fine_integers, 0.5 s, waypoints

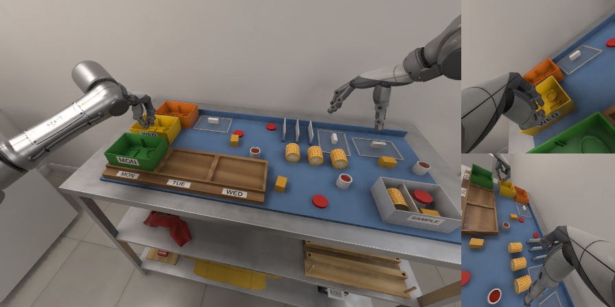R 589 -325 214, 0 0 -100, 82 57 0, 104, tips 9 -10 133, 25 112 135, 6 113 135, -11 113 131. L 737 294 98, 5 -1 -100, -98 20 -5, 7, tips 17 -41 132, 25 -65 134, 6 -65 133, -11 -44 69. Base. Head 0 42. Camera 139 0 494, 74 0 -67, 0 -100 0
58886,-32549,21438,14487,27855,-19,10370,875,-1007,13304,2488,11232,13490,650,11273,13532,-1137,11318,13132,73743,29404,9780,-19602,24124,-606,742,1724,-4120,13157,2459,-6476,13419,645,-6490,13337,-1068,-4400,6875,0,0,0,-16,7316

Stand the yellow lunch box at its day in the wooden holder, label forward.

58894,-32565,21430,14486,27851,-29,10370,877,-993,13308,2491,11222,13493,655,11266,13535,-1140,11305,13136,73371,29800,9056,-19560,24075,-676,2186,1571,-3132,13427,2529,-6975,13501,664,-7000,13541,-1064,-4312,7171,-1,-2,-2,-13,7316
